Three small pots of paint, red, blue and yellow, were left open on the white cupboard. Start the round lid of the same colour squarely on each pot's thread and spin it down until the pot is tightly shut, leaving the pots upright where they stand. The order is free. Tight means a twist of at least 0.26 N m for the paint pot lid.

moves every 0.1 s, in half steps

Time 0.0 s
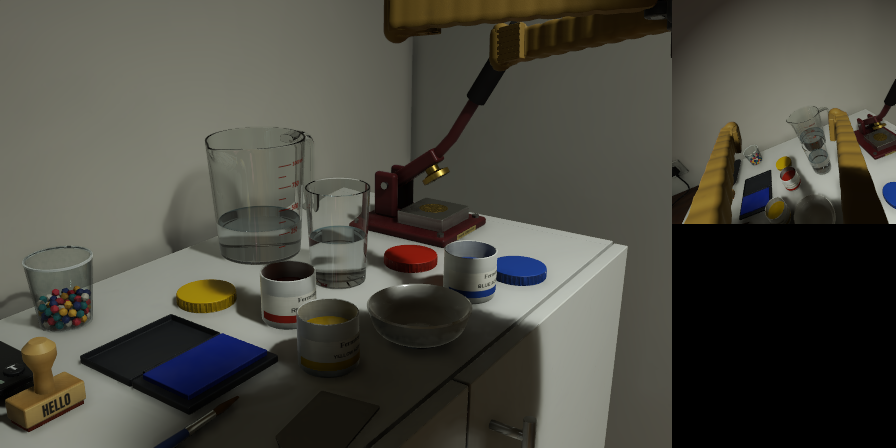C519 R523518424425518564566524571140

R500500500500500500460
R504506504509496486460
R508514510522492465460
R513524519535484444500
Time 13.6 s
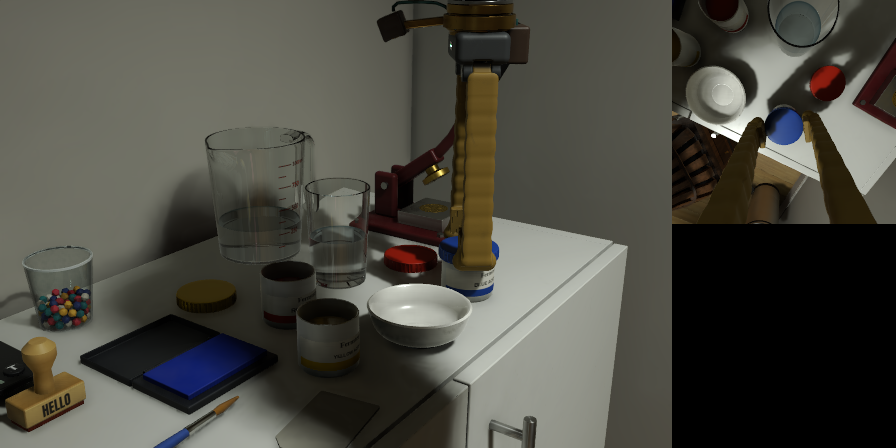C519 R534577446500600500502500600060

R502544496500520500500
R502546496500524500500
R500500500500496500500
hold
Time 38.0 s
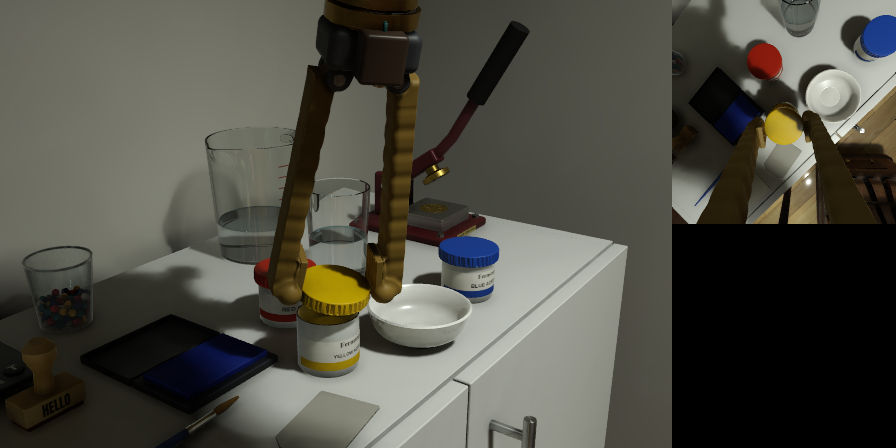C519 R498571405487598516596509526060

R502524504504484498500
R496522508
R494512510500500500500
R492504510496500496500
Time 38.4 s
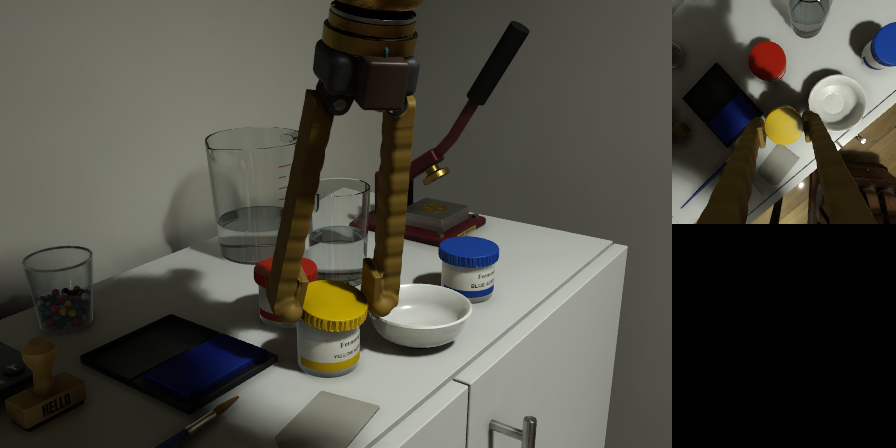C519 R498574407487598516595508530060

R492502508492500494500
R494502508487500489500
R498502506485500487500
R498504502485500487500
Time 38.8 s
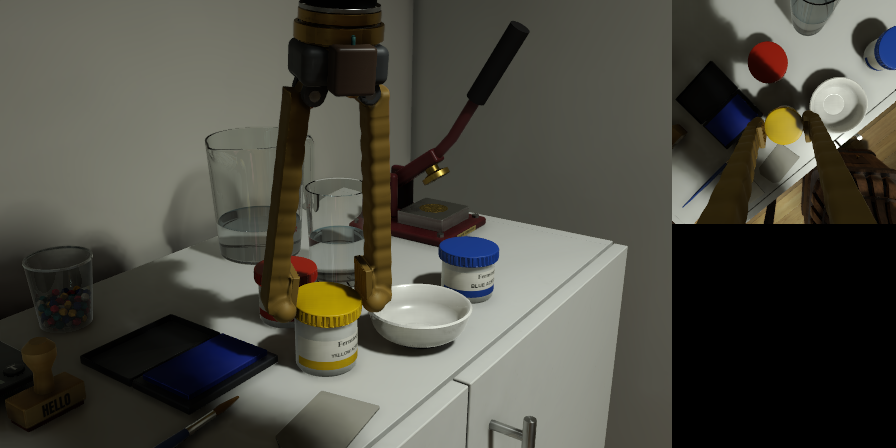C519 R496575408494600507596504529060

R498506502487500489500
R500506502490500492500
R500508500
R500508498
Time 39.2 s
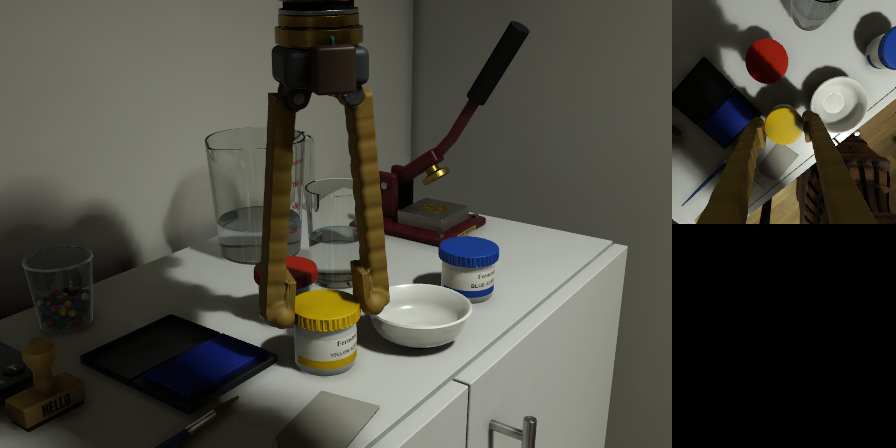C519 R496576408500600500596500529060

hold
R502506500500500500500
hold
hold
hold
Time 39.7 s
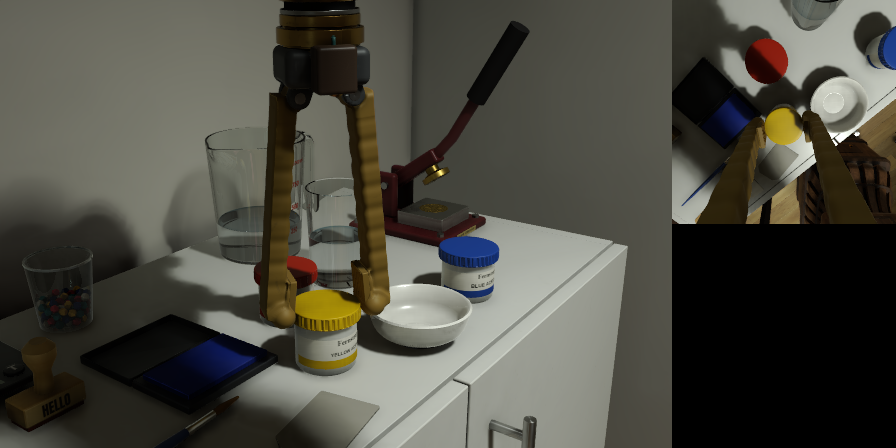C519 R496576408500600500596500529060

R500512498500516500500
R500518498500534500500
R502520498500558500500
R502520498500578500500
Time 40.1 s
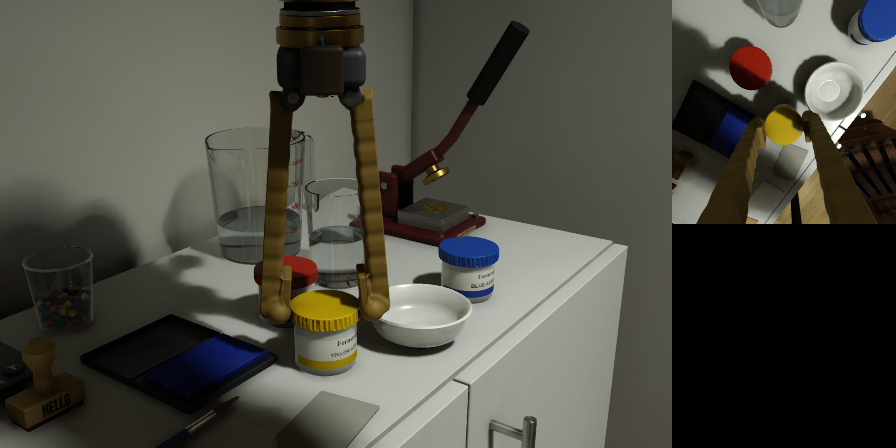C519 R496576408500600500600500504060

R502522498500586500500
R502522498500588500500
R502522498500590500500
R502524498500590500500
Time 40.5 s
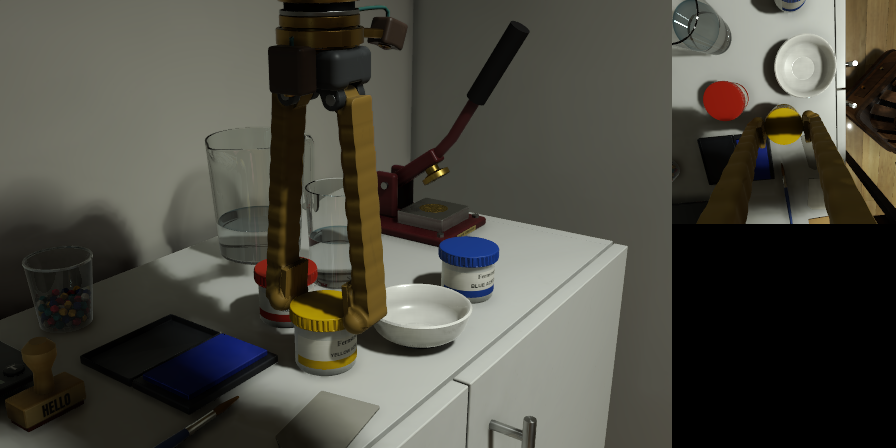C519 R496576408500600500576500435060

R502524498500588500500
R502524498500588500500
R502526498500588500500
R502526498500588500500
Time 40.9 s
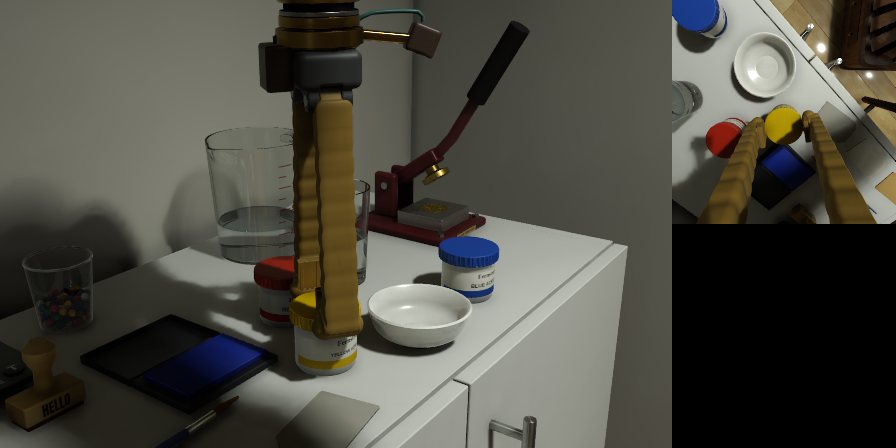C519 R496577408500600500520500402060

R502526498500590500500
R502528498500590500500
R502528498500588500500
R502528498500588500500
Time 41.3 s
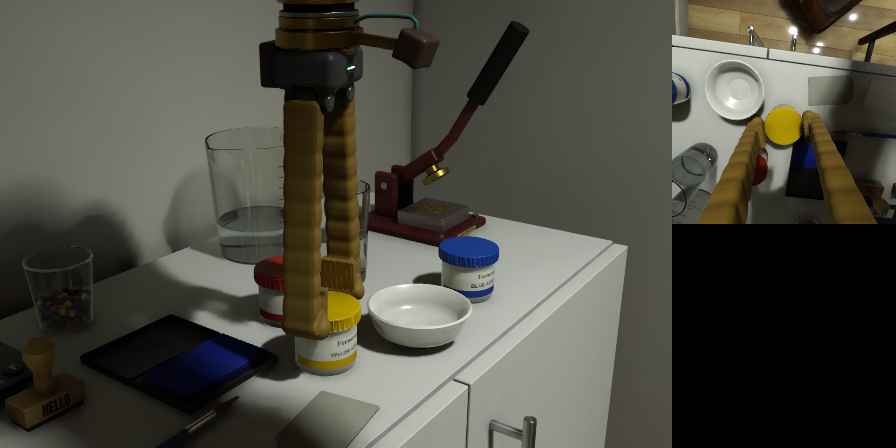C519 R496577409500600500455500411060

R502530498500588500500
R502530496500590500500
R502530496500590500500
R502532496500588500500
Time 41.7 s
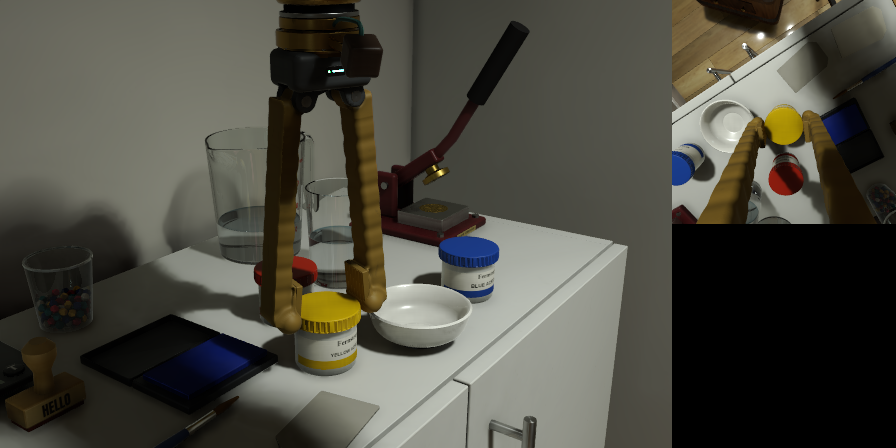C519 R496577409500600500413500451060

R502532496500588500500
R502532496500588500500
R502534496500588500500
R502534496500590500500
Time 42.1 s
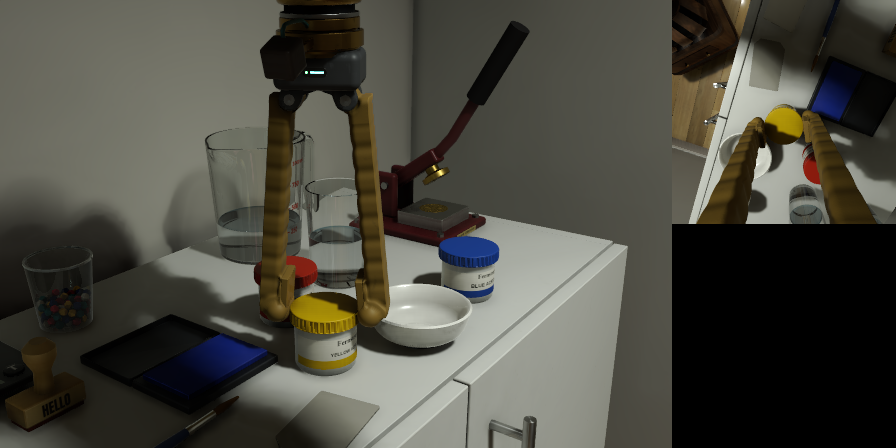C519 R496577409500600500403500524060

R502534496500590500500
R502536496500588500500
R502536496500586500500
R502536496500576500500
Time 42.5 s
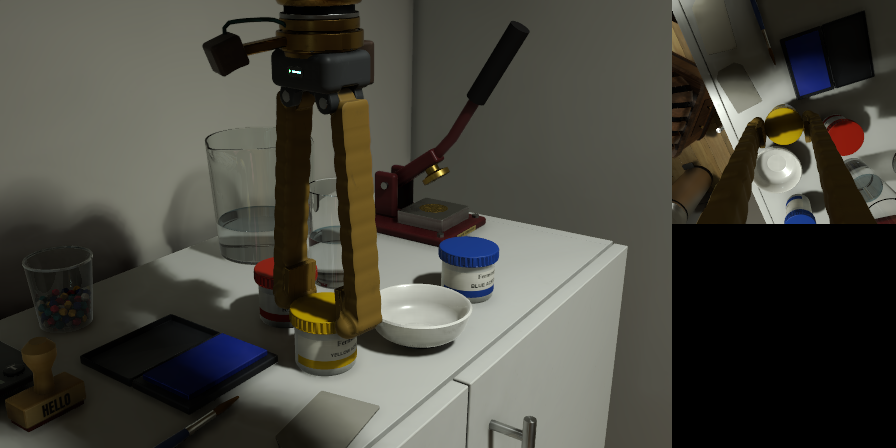C519 R496577409500600500437500578060

R502538496500564500500
R502538496500554500500
R502540496500546500500
R502544496500540500500
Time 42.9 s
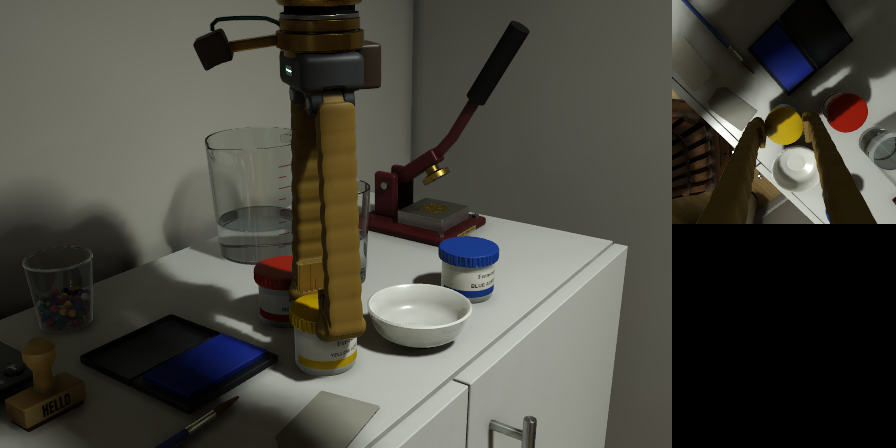C519 R496577408500600500471500596060

R502546496500538500500
R502548496500536500500
R500500500500486500500
hold
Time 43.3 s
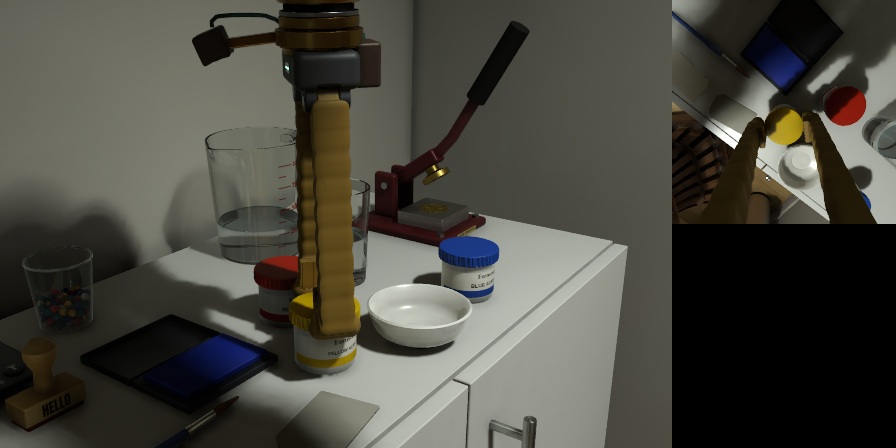C519 R496576409500600500475500597060

hold
hold
hold
R502512500
R502522498
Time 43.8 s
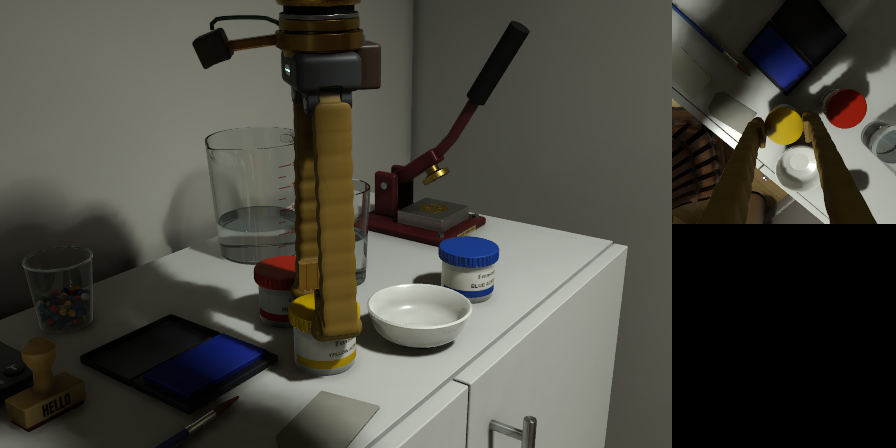C519 R496577409500600500474500597060

R502530496
R502536496500502500500
R502540496500510500500
R502544496500520500500
R504546496500524500500
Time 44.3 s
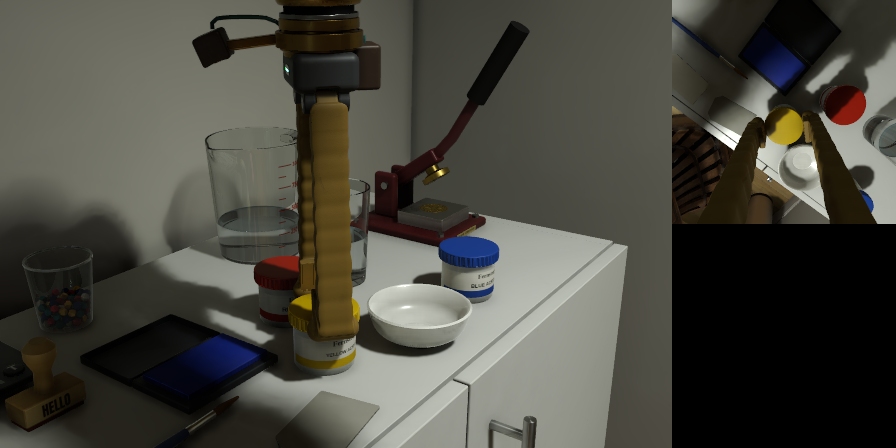C519 R496577409500600500481500598060

R504544496500524500500
R502536496500516500500
R502526498
R502524498
hold
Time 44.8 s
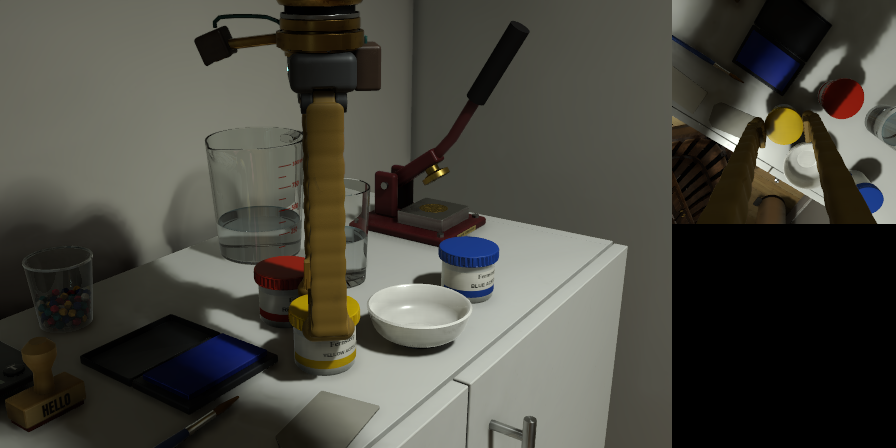C519 R496577409500600500491500600060

hold
R502512498
R500502498
R500500500
R500500500500500500520
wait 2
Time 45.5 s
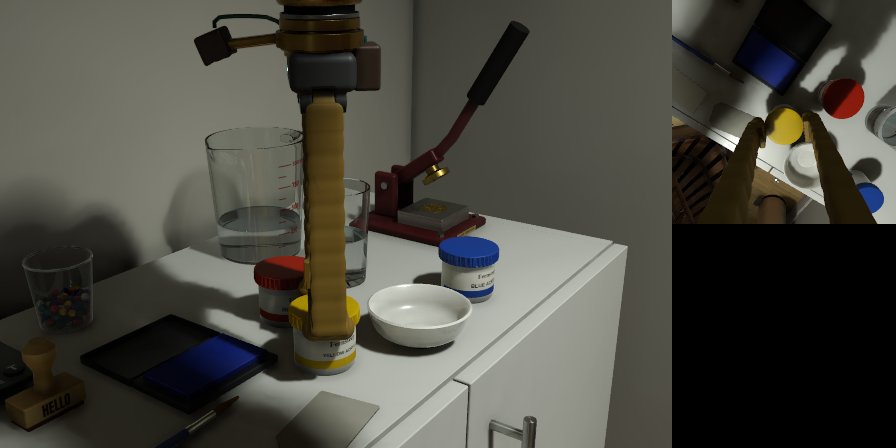C519 R496577409500600500491500600060

hold
hold
hold
hold
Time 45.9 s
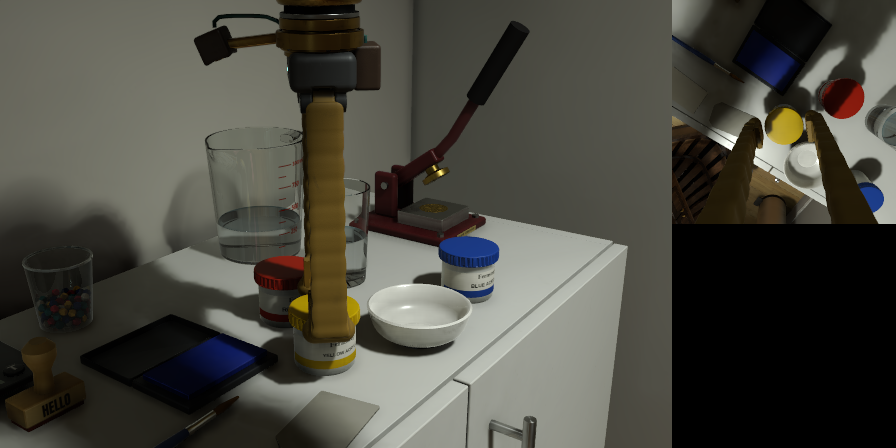C519 R496577409500600500491500600078

hold
hold
hold
hold
hold
